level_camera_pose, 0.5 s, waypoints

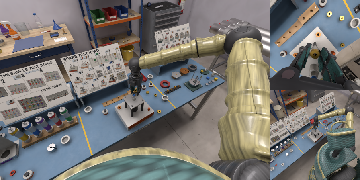R 5 677 604, 1 100 1, 90 0 -43, 34. Head -16 48. Camera 885, 0 74 67, 100 0 0
R501669401501600501590500457034 E500500

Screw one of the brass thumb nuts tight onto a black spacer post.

R501669401501600501583499556034
